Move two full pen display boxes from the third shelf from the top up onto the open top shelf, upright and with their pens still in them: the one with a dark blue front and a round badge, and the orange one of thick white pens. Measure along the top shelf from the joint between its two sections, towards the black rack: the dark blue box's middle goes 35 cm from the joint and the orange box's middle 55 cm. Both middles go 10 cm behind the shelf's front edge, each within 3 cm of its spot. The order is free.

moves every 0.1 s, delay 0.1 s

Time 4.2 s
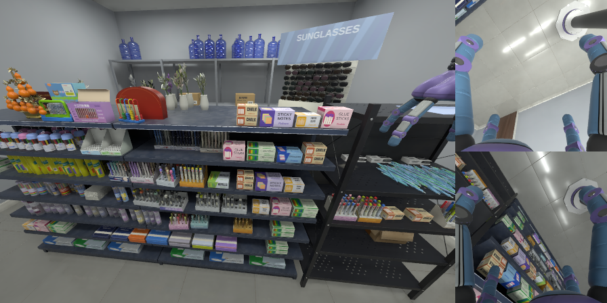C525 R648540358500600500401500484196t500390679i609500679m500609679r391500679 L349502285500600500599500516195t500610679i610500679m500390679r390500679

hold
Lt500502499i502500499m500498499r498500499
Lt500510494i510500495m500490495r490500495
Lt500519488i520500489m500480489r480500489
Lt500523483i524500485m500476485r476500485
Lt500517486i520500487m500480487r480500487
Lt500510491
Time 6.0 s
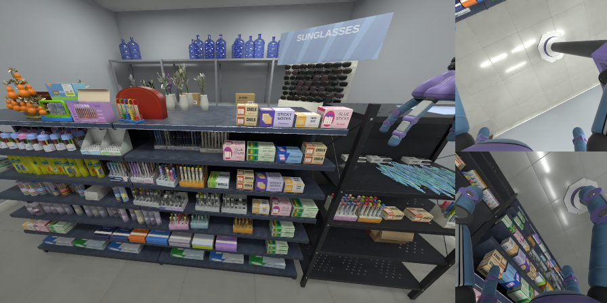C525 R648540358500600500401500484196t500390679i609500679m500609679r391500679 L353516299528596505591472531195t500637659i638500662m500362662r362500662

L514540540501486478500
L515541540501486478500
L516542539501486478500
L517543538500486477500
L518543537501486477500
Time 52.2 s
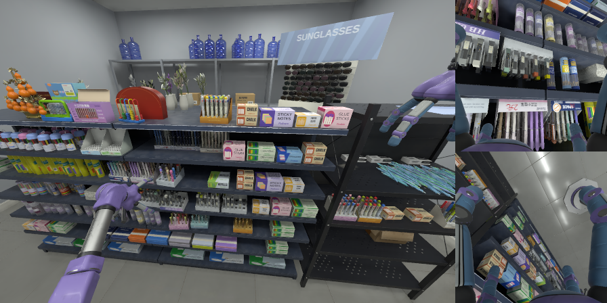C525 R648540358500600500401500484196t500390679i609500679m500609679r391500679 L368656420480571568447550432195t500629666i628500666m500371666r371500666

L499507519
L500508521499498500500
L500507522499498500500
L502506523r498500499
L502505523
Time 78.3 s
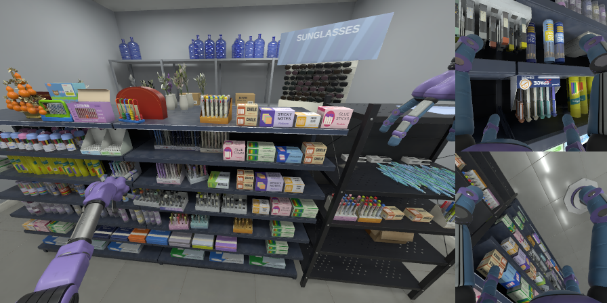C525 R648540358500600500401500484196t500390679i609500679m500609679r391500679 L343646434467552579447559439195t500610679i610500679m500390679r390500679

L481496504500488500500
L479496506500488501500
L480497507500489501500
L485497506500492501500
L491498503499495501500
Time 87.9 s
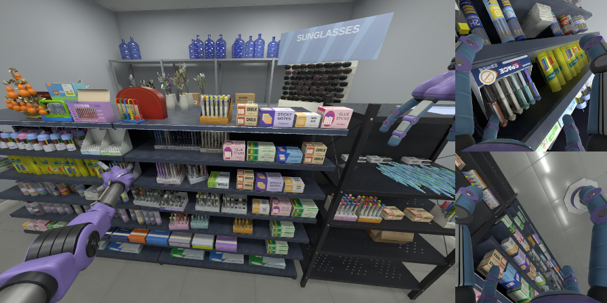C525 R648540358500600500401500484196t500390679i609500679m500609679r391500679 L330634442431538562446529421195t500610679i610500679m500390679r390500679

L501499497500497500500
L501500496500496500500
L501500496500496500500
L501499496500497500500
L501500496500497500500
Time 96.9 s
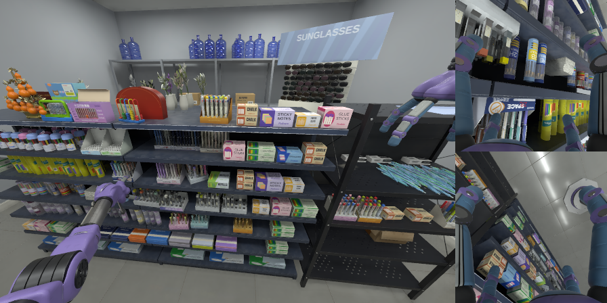C525 R648540358500600500401500484196t500390679i609500679m500609679r391500679 L334659436455558568474564428195t500610679i610500679m499394680r390500679

L497497502498499505500m501500500
L497498502497499505500m501499500
L498499501498499505500
L499501501498499503500m501498499
L500505500m500498499
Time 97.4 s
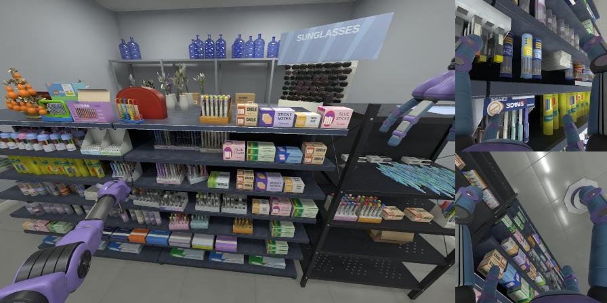C525 R648540358500600500401500484196t500390679i609500679m500609679r391500679 L333658436449556565469559425195t500610679i610500679m500393680r390500679

L498504499m501499499
L496503495m501499500
L494501494499499500500
L494501494m501502501
L494500495m501504502
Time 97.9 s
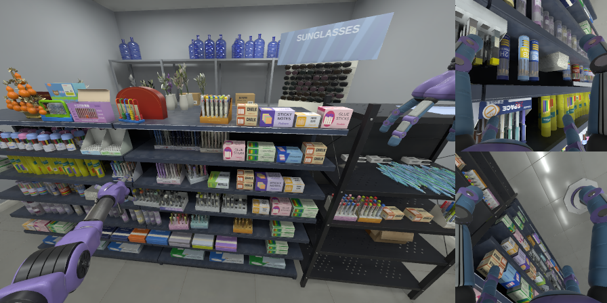C525 R648540358500600500401500484196t500390679i609500679m500609679r391500679 L331659435449557564470559425195t500610679i610500679m500387678r390500679

L494501495500499501500m501504501
L496500497m501505502
L499500499499499500500
Lm500501500
L500500500500500500500m500499500
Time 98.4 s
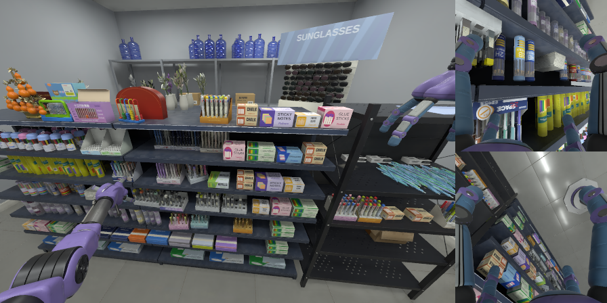C525 R648540358500600500401500484196t500390679i609500679m500609679r391500679 L329659433447557563471558424195t500610679i610500679m500392679r390500679

L500500500
hold
L500499500
L502495498499500503500
L504489496498500506500
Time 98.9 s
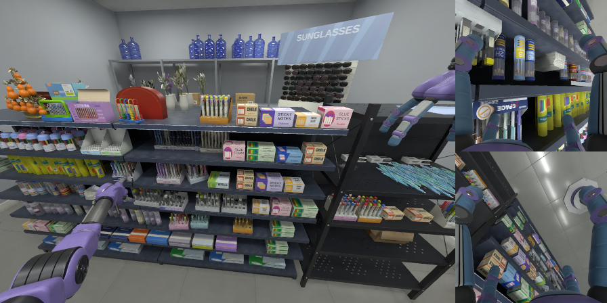C525 R648540358500600500401500484196t500390679i609500679m500609679r391500679 L329659433447556563470558424195t500610679i610500679m500390679r390500679

L507485496497500509500
L508483499497500510500
L510483502496501510500
L511482505496501510500
L511483506497500510500
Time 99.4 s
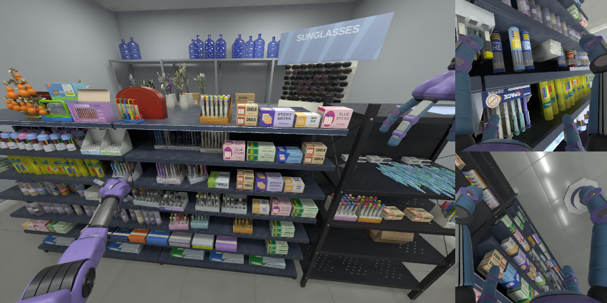C525 R648540358500600500401500484196t500390679i609500679m500609679r391500679 L333651432439551561461547421195t500610679i610500679m500390679r390500679

L510484507497500510500
L505486510498501508500
L499490513498501506500
L496494514498501505500
L496494512499501504500
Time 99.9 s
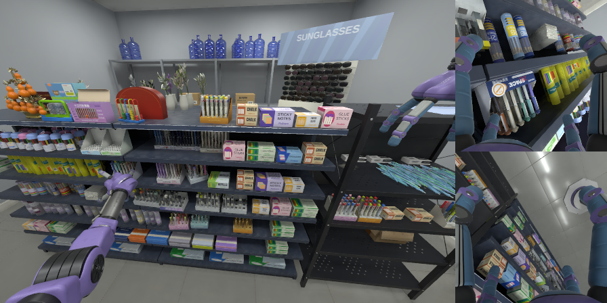C525 R648540358500600500401500484196t500390679i609500679m500609679r391500679 L335643438433544559453537420195t500610679i610500679m500390679r390500679

L496496505
L495499499
L495502495500499499500
L495502494500498499500
L495501493501497499500
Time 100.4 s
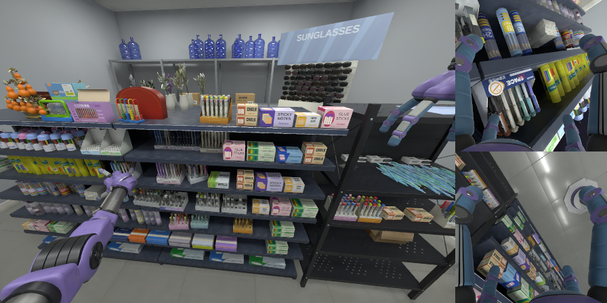C525 R648540358500600500401500484196t500390679i609500679m500609679r391500679 L333642438432543559453535419195t500610679i610500679m500389679r390500679

L495501494m499502500
L495501494500498498500
L495500495500498498500
hold
L499501499
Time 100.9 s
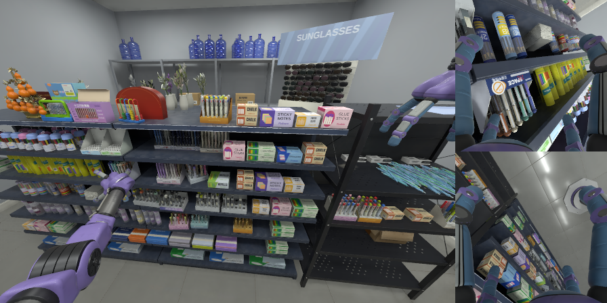C525 R648540358500600500401500484196t500390679i609500679m500609679r391500679 L330643435431544557456537418195t500610679i610500679m500390679r390500679

hold
hold
hold
hold
hold
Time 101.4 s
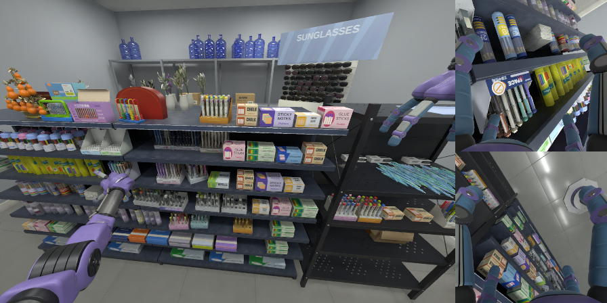C525 R648540358500600500401500484196t500390679i609500679m500609679r391500679 L330643435431544557456537418195t500610679i610500679m500390678r390500679

hold
L501500498501498500500
L502500497501496500500m500501501
L503501497500496499500
L503500498500496499500
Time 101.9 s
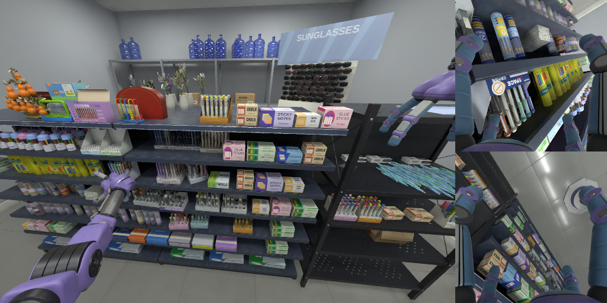C525 R648540358500600500401500484196t500390679i609500679m500609679r391500679 L331643435429544555459538417195t500610679i610500679m500390679r390500679

L502501497501496499500m500502501
L502501497501496499500
L502501497500496499500
L503500498500496499500
L502500498500496500500
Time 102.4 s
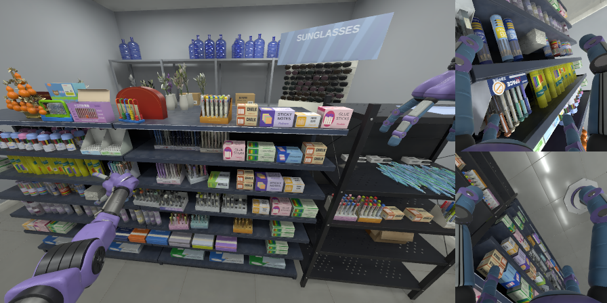C525 R648540358500600500401500484196t500390679i609500679m500609679r391500679 L332643433426545551466540415195t500610679i610500679m500390679r390500679

L502501498500497499500
L503502498501499498500
L503504497501502497500m500501500
L500506494502505496500
L496509491502506495500m500499499
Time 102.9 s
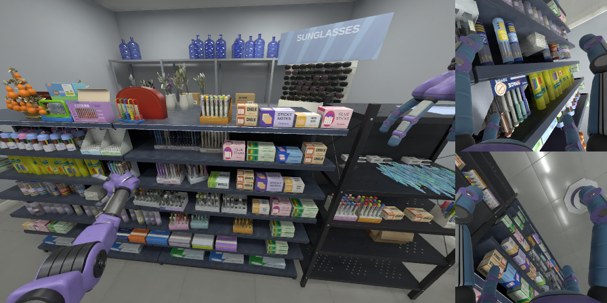C525 R648540358500600500401500484196t500390679i609500679m500609679r391500679 L333645432427547550468542415195t500610679i610500679m500392680r390500679

L492512490502506495500
L490512493503506494500
L487514498503506493500
L485514503503505494500
L485513506501504496500
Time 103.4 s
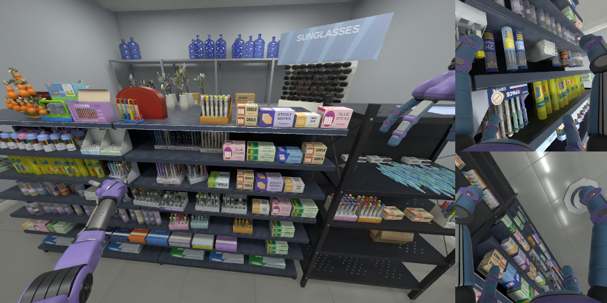C525 R648540358500600500401500484196t500390679i609500679m500609679r391500679 L329651429439552560464550421195t500610679i610500679m500391679r390500679

L489510507500504497500
L494505504
L498502501
hold
hold
